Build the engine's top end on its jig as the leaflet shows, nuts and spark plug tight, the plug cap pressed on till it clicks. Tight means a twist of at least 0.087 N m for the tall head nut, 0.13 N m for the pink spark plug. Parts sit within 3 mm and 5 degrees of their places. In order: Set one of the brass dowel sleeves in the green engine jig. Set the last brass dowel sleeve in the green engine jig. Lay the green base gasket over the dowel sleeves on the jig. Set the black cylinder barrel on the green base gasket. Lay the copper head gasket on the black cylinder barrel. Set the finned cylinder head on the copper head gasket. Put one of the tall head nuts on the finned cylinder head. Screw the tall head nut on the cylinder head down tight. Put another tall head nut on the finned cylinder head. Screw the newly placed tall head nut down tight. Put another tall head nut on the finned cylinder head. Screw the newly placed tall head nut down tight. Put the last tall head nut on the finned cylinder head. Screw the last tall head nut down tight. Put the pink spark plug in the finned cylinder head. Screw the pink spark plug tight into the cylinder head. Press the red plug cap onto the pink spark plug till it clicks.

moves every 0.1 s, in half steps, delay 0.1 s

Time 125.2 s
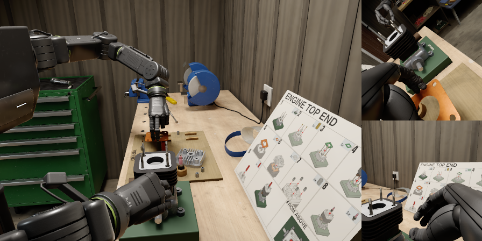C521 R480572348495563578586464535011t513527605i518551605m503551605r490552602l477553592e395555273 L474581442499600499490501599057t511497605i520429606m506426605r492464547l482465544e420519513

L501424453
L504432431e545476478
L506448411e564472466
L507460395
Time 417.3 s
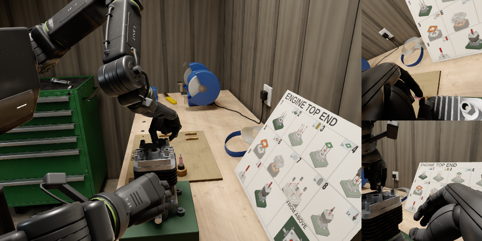C521 R480572347495562578586464535011t513527605i518551605m503551605r490552602l477553592e395555273 L487569392500600500429500429007t514475590i515447591m506463562r492466555l482467550e457479434

L498500502500504500500t500501500
L498500502500506500500i500505500
L498498502500508500500i500505500
L498498502500508500500i500505500
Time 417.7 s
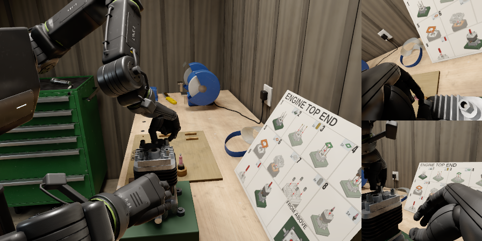C521 R480572347495563578586464535011t513527605i518551605m503551605r490552602l477553592e395555273 L487569392500600501427500431005t514476590i515452592m506463562r492466555l482467550e457479434

L500498502500516500500i500501500
L500500502500550500500t501493498i501506496r500500499l500500499e496488528
L500500502500592500500t502484493i503513490m500500498r500500498l500500498
L500500502500626502500t503477486i505520483m500500497r500500497l501500498e507516616
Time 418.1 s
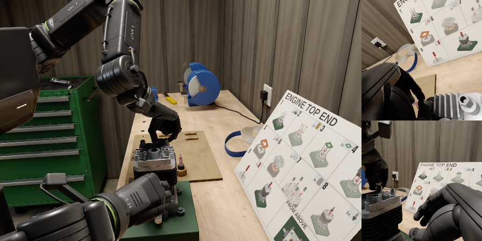C521 R480572347495562578586464535011t513527605i518551605m503551605r490552602l477553592e395555273 L487569392500600501413500451002t514473590i516454591m506463561r492466554l482467549e457478438

L498498500498640502500t504477485i506521482l501500498e516562662
L500498500498644502500t504475484i505523481m500500497r500500498l501500498e514594682
L500498500498644500500t504476483r500500498l500500498e500596665
L498500500498644500500i506523480m500500497r500500498l500500498e485580634
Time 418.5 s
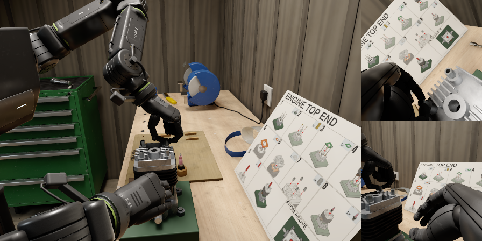C521 R480572348495563578586464535011t513527605i518551605m503551605r490552602l477553592e395555273 L487569391498600501404498529001t514472591i516454592m506463557r492466551l483467547e458489464

L498500500498638500500r499500498l500500498
L500500500496610497500e485532556
L500498500496576497500m500500498r500500498l500499498e494526531
L500498502496548497500
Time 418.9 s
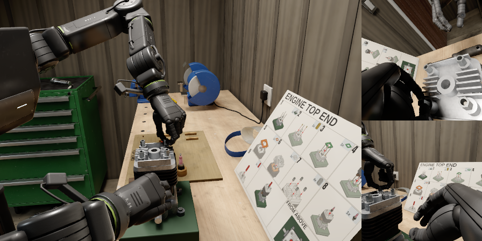C521 R480572347495563578586464535011t513527605i518551605m503551605r490552602l477553592e395555273 L487569391500600501444499583001t514472591i516454592m506463555r492466549l482467544e456495476

L500500500498536500500
L500500500498534500500t504476482m500499498r500499499l500499499
L500500500500532502500
L500500502500524502500
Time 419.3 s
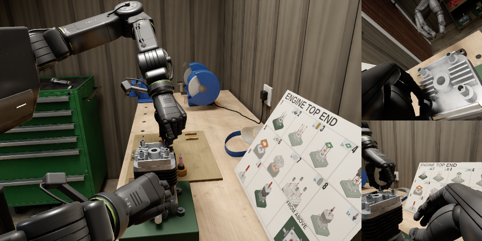C521 R480572348495563578586464535011t513527605i518551605m503551605r490552602l477553592e395555273 L487569391500600500462500592001t515472591i515454592m506462553r492465548l482466543e456498478

hold
Lr499499499l500499500
L498500502500502500500
hold
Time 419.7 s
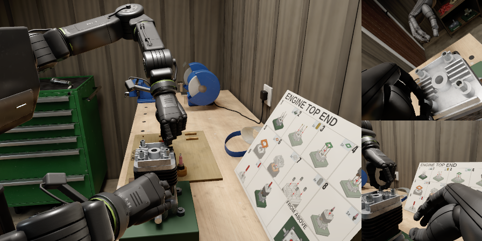C521 R480572347495563578586464535011t513527605i518551605m503551605r490552602l477553592e395555273 L487569391500600500468500595001t515472591i515453592m506462552r491464547l482465543e456499478

hold
L498500500500526500500
L498500500500552500500
L498500500500574500500
L496500499498576502500
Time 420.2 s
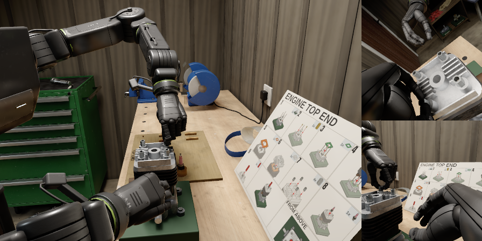C521 R480572347495563578586464535011t513527605i518551605m503551605r490552602l477553592e395555273 L487569391500600501489499599002t516472591i515453592m506462552r491464547l481465543e457504479

L496500499498558502500
hold
hold
hold
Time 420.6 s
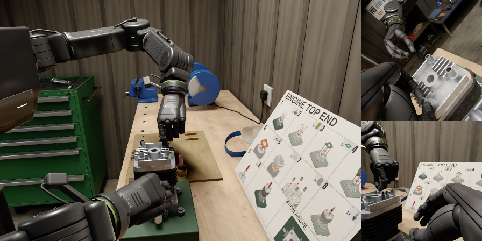C521 R480572348495563578586464535011t513527605i518551605m503551605r490552602l477553592e395555273 L487569390500600500514500599002t518472591i515453592m506462552r491464547l481465543e459510477

hold
L496498501
hold
Lt499476481i506524478r500499500
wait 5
Lt499476482i506523479
Lt498487493i503513492
Lt500501500i500501500
Li500499500
Lt501502500i500498500
L500500502t500502500i500497500
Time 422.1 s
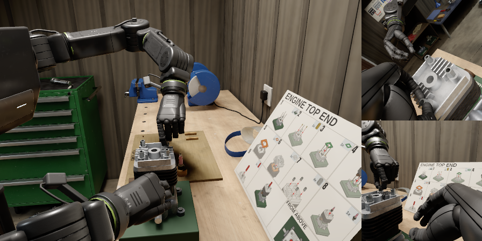C521 R480572347495563578586464535011t513527605i518551605m503551605r490552602l477553592e395555273 L487569390500600500514500599004t518473591i515452593m506462552r491464547l482465543e459510477

Lt500503499i499497499
Lt498503499i499495499m500501504r500500502l500500502
Lt497501500m500501505r500502505l501502504
Lt497499500m500500505r501503504l501503504
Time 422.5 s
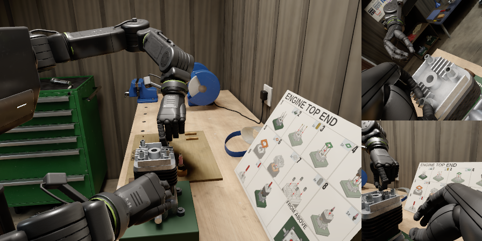C521 R480572348495563578586464535011t513527605i518551605m503551605r490552602l477553592e395555273 L487569390500600500514500599009t518476590i515448592m506463555r491464548l481465544e459510477

Lm499500505r500501504l500502504
Lt499499500m499500504r500499503l500500502
Lm500501504r500500503l500500502
Lm500500502r500500502
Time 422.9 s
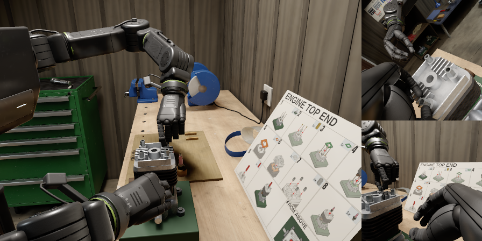C521 R480572348495563578586464535011t513527605i518551605m503551605r490552602l477553592e395555273 L487569390500600500514500599008t515475590i515446592m505463561r492465553l482467548e459510477

Lm500500501
Lr500500501l500500501
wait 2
L498474502
L496452501
L496452501
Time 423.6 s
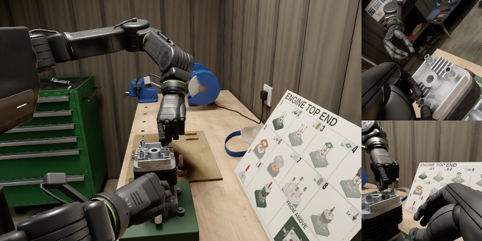C521 R480572347495563578586464535011t513527605i518551605m503551605r490552602l477553592e395555273 L487567391500600500514500599008t515475590i515446592m505463562r492466555l482467550e458509478

L496470499
hold
hold
hold
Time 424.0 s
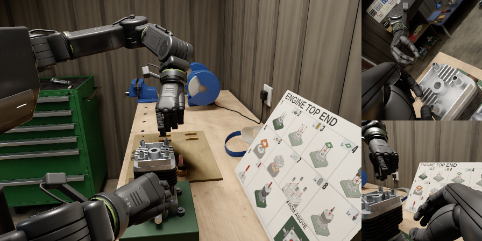C521 R480572347495563578586464535011t513527605i518551605m503551605r490552602l477553592e395555273 L487562390500600500514500599008t515475590i515446592m505463562r492466555l482467550e458507478

hold
Lt500501501i500499501
Lt500506507i499492508
Lt500519513i498479513
Lt499528512i498471510
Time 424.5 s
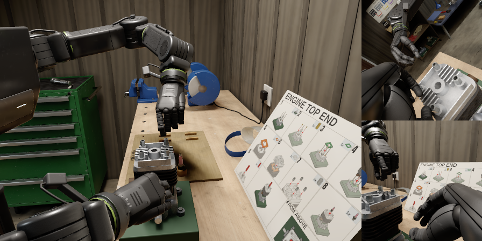C521 R480572348495563578586464535011t513527605i518551605m503551605r490552602l477553592e395555273 L487562390500600500514500599015t515479595i514440598m505463562r492466555l482467550e458507478

Lt498527505i500477503
Li501488498
Lt499508499
hold
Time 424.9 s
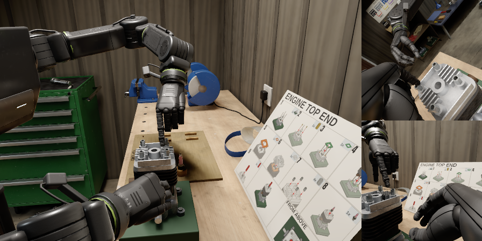C521 R480572347495563578586464535011t513527605i518551605m503551605r490552602l477553592e395555273 L487562390500600500514500599057t513508604i513413605m505463562r492466555l482467550e458507478

hold
L505488513500490502500t500498500i500502500
L515482526499480506500t500493501i500507500
L525492538498468508500t500488501i500510500
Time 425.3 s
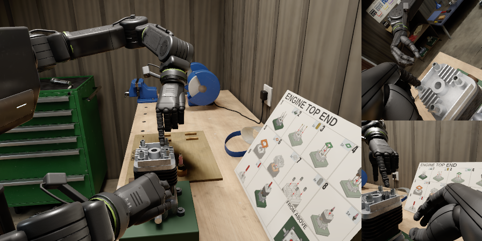C521 R480572347495563578586464535011t513527605i518551605m503551605r490552602l477553592e395555273 L488561391499600500512500599056t513509604i513417606m505463562r492466555l482467550e457507479

L531512547498462512500t500485501i500508499e485500525
L535530550498458512500t499487500i499509499e484508527
L536536552498456512500t499488500i499511500
L534538552498456512500t500498500i500504500
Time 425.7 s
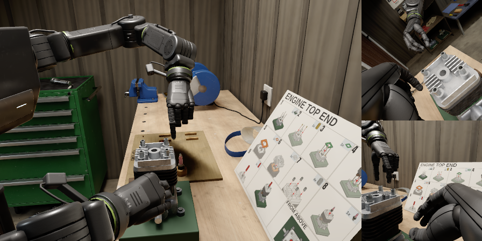C521 R480572348495563578586464535011t513527605i518551605m503551605r490552602l477553592e395555273 L493563398493600498490502599033t513492605i512430605m505463562r492466555l482467550e455508484

L533538551498456512500t501488499i501512499m500500499r500500499l501500499
L528540553498456512500t500501500i500502500m500500501r500501500l501500500
L524538552498456512500t500497500i500502500m500500501
L516538550496456511500t500491499i501509499m500500501
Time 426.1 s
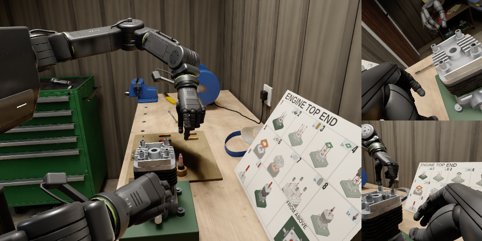C521 R480572348495563578586464535011t513527605i518551605m503551605r490552602l477553592e395555273 L498570407487599494465501594023t513486605i513438605m505463562r492466555l482467550e452511489

L511538549494456511500t502475494i503524493m500500497r500500498l500500498e478504526
L502540549494456511500t500498500i500501500m500500499r500499500l499500500e476504528
L498538549492456511500t499508501i498489502m500500501l500500501
L493538547492458509500i498485503r500500501l500500501
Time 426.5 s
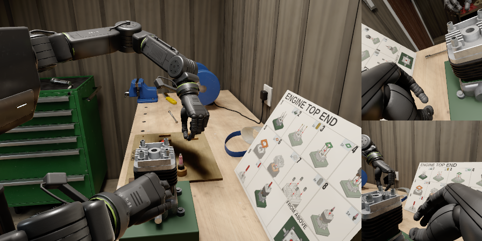C521 R480572348495563578586464535011t513527605i518551605m503551605r490552602l477553592e395555273 L500577415482597486442501582006t513474603i514448604m505463561r492466555l482467549e447512493

L488538549492458509500t500506501m500500501
L482538547492458509500e467520534
L480538547490456508500e460528539
L480538547490456508500e458532538
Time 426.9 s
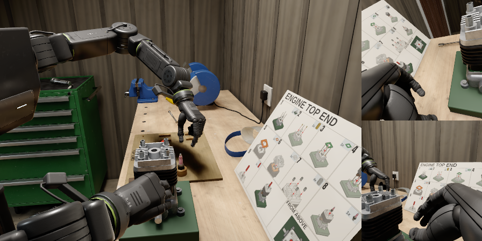C521 R480572348495563578586464535011t513527605i518551605m503551605r490552602l477553592e395555273 L499583422482596477424501565020t513483605i513438605m505463563r492466555l482467550e441514500

L480538547490458508500
L482532539492464509500
L486524528495472507500
L491512515495484503500
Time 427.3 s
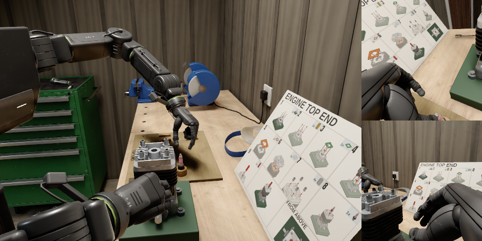C521 R480572348495563578586464535011t513527605i518551605m503551605r490552602l477553592e395555273 L496589429484593468411500546020t513483605i513438605m505463563r492466555l482467550e435518504

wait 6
L498500500
hold
hold
L495522495
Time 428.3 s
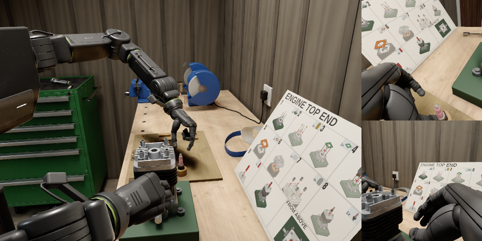C521 R480572348495563578586464535011t513527605i518551605m503551605r490552602l477553592e395555273 L495591431484593466409500541020t513483605i513438605m505463563r492466555l482467550e434519505

L494544491502500500500
L492558488
L494556489
L494550491
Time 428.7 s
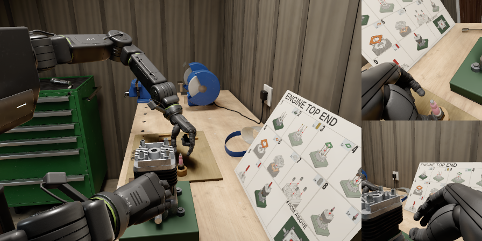C521 R480572348495563578586464535011t513527605i518551605m503551605r490552602l477553592e395555273 L495597429484593466409499541020t513483605i513438605m505463563r492466555l482467550e437521503

L493544493
L493534493
L495524495
L496514497
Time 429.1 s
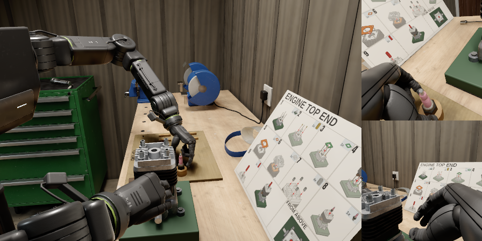C521 R480572348495563578586464535011t513527605i518551605m503551605r490552602l477553592e395555273 L494605428484593466409499541020t513483605i513438605m505463563r492466555l482467550e439525501

hold
hold
L498498500
hold
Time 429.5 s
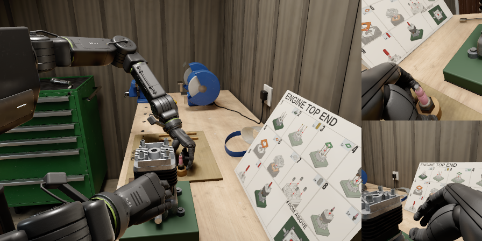C521 R480572348495563578586464535011t513527605i518551605m503551605r490552602l477553592e395555273 L494606428484593466409500541020t513483605i513438605m505463563r492466555l482467550e439525501

hold
Lt500494500i500504500
hold
Lt500494500i500505500
Lt500495500i500505500
Lt500495500i500505500
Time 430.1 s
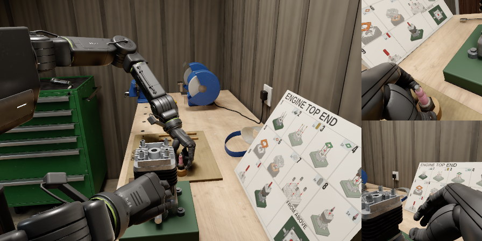C521 R480572348495563578586464535011t513527605i518551605m503551605r490552602l477553592e395555273 L494606428484593466409500541012t513478605i513442605m505464562r492466555l482467550e439525501

Lt499495500i500505500
Lt500498499i500501500
Lt500492497i501507498m500500499r500500499
Lt501485495i502513495m500500497r500500498l501500498
Lt502480493i503518493r500500497
Li503518494m500500497l501500498
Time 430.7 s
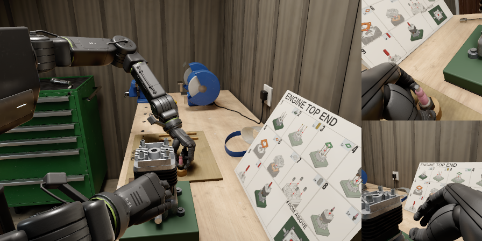C521 R480572348495563578586464535011t513527605i518551605m503551605r490552602l477553592e395555273 L494606428484593466409499541010t513476605i513445605m505463560r492466553l483467548e439525501

Lt501486496i502513496m500500497r500500498l501500498
Lt500487497i501511497r500500498
Lt500486496i501513496m500500497r500500498l500500498
L498492500t500490498i501508498r500500498l500500498
L498480500m500500498r500500498l500500498
L498464500m500500498r500499498l500499498e500478502
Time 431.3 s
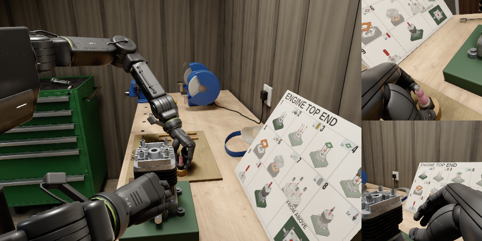C521 R480572348495563578586464535011t513527605i518551605m503551605r490552602l477553592e395555273 L494606428484593466409499541010t513476605i512444605m505463556r492467550l483467545e439525501

L498454500t501489497i502509498
L498454500t501492498i501507498m500499499
L498456500m500499499r499499499l500499499
L498454500
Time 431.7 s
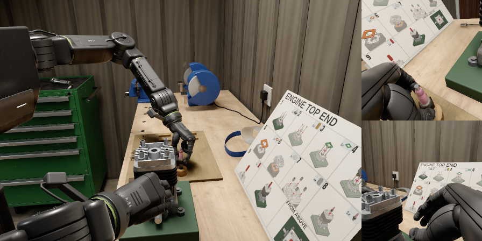C521 R480572348495563578586464535011t513527605i518551605m503551605r490552602l477553592e395555273 L494599428484593466409500541008t513474605i513446605m505463554r492466549l482466544e438521502

L498454500
L496450497
L495444493500498500500
L491434482500494500500
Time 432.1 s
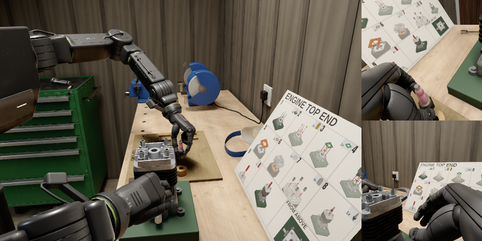C521 R480572348495563578586464535011t513527605i518551605m503551605r490552602l477553592e395555273 L494591428484593466409500541008t513474605i513446605m505462553r491465548l482465543e435518504

L487426471500488500500
L481422451500480500500i501509498r500499500
L473420429500472500500t501490497i501510497r500499499
L469422412500466500500t501488496i502512496
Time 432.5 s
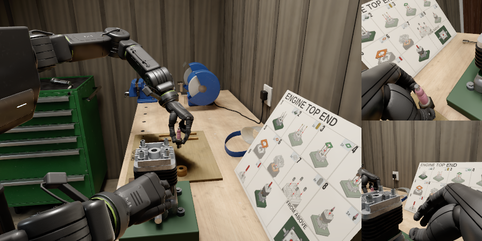C521 R480572348495563578586464535011t513527605i518551605m503551605r490552602l477553592e395555273 L492579422487593466406499534008t513474605i513446605m505462553r491464548l482465543e435516504

L465422401500462500500t501486495i502514495e559470451
L465422399498458500500t501485495i502515495
L464422397498458500500t502483494i503516494l500499500
L464422397498458500500
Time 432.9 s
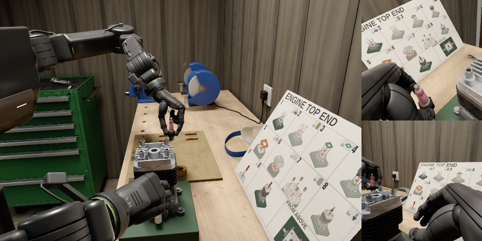C521 R480572348495563578586464535011t513527605i518551605m503551605r490552602l477553592e395555273 L488566407495593464401499513007t513474604i513446605m505462553r491464547l482465543e446511495

L462422396500458500500e579430379
L464442405500458500500e569420371
L468474416500458500500e556420364
L475510440500464500500e540444384
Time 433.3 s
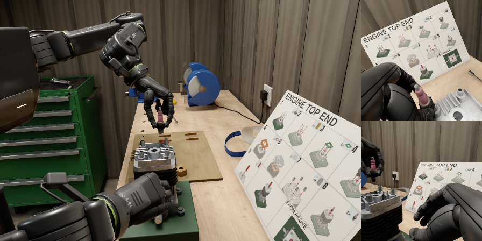C521 R480572348495563578586464535011t513527605i518551605m503551605r490552602l477553592e395555273 L482555390504593463401499488007t513474604i514446605m505462553r491464547l482465543e458499475

L484534466500474498500e526466413
L492538488e513482447
L496528501500494500500t502486496i501514496
L497512504t502484495i502515495
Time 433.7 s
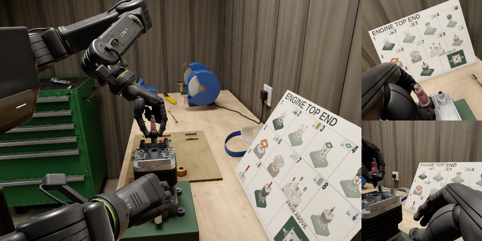C521 R480572347495562578586464535011t513527605i518551605m503551605r490552602l477553592e395555273 L480560383510593464403500474007t513474604i514446605m505462553r491464547l482465543e461495464

Lt501489497i501510497m500500499
Lt501493498i501507498
hold
Lt501493498m500500501
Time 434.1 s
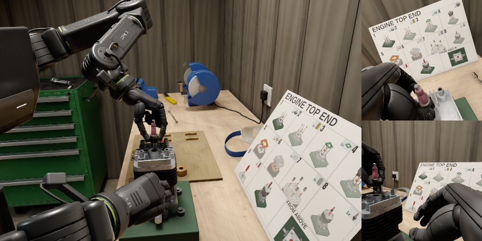C521 R480572347495563578586464535011t513527605i518551605m503551605r490552602l477553592e395555273 L480561384509593464404499474008t513474604i513446605m506462552r491464547l482465543e461495464

L498504502500500498500
L497508504e501500494
L495512503498500498500e502498492
L495512503498500498500e501498494
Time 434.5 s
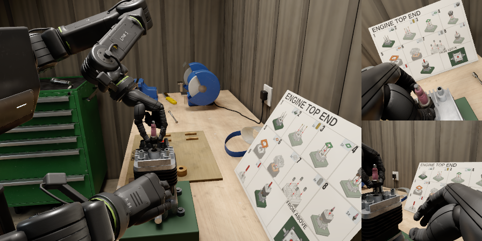C521 R480572347495563578586464535011t513527605i518551605m503551605r490552602l477553592e395555273 L480562384510593464404500474008t513474604i513446605m506462553r491464547l482465543e461495463

L495514503e502498492
L495514503e502500492
L498514502e502500490
L498514502t501492498i501508498l500501500e502500490
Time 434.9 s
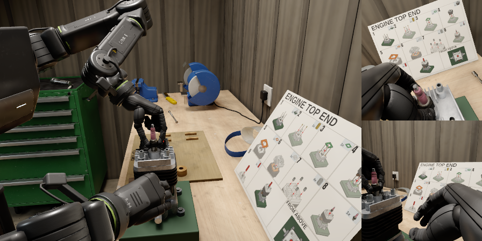C521 R480572347495563578586464535011t513527605i518551605m503551605r490552602l477553592e395555273 L480564384511593464404501474008t513474604i513446605m506462553r491464547l482465543e461494462

L498498502t501490497i501510497e500502500
Li502511497
L500494500
Lm500500499l500499500
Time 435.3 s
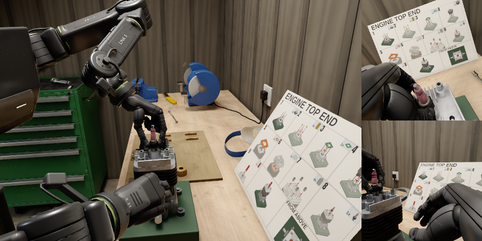C521 R480572347495562578586464535011t513527605i518551605m503551605r490552602l477553592e395555273 L480564384511593464404501474007t513474604i514446605m506462553r491464547l481465543e461494462

Li501511497
hold
Lt500492498i500508498
Lt501493498i501507498
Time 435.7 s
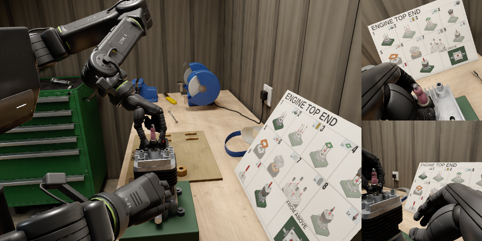C521 R480572347495563578586464535011t513527605i518551605m503551605r490552602l477553592e395555273 L480564384511593464404501474008t513474604i513446605m506462552r491464547l481464543e461494462

L500496500m500500501e499490496
L498492502l501501500e495482493
L498488502t500493498e493474493
L496490501e493476493
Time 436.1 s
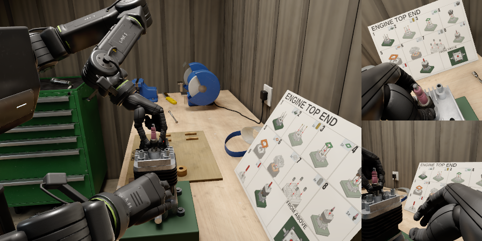C521 R480572347495562578586464535011t513527605i518551605m503551605r490552602l477553592e395555273 L480563384511593464404501474008t513475604i513446605m506462553r491464547l482465543e461492461

L498492502
hold
hold
hold
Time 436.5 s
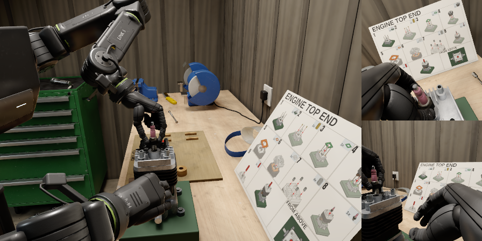C521 R480572347495562578586464535011t513527605i518551605m503551605r490552602l477553592e395555273 L480563384511593464404501474008t513475604i513446605m506462553r491464547l482465543e460490461

L498498502
hold
L498504502504500499500
L498508502507500497500
L498512502508500500500
L498514502
